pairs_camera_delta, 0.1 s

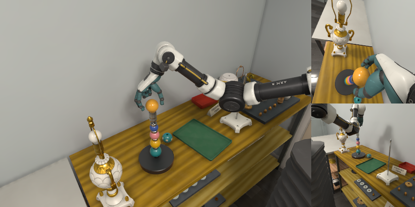R -16 5 867, 25 87 43, -97 25 6, 67, tips 15 5 124, 23 88 126, 7 88 126, -10 41 63, -21 39 58. Base. Camera 855, -6 -81 -58

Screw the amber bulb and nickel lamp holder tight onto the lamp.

position x=-1 y=-1 z=-1 rotation rx=-1.3 ry=-19.1 rz=-12.8 grip=-1 thumb thumb_x=+0 thumb_y=+0 thumb_z=+0 index index_x=+0 index_y=+0 index_z=+0 middle middle_x=+0 middle_y=+0 middle_z=+0 ring ring_x=+0 ring_y=+0 ring_z=+2 little little_x=+0 little_y=+0 little_z=+2 | base forward=+0 left=+0 turn_left=+0.0
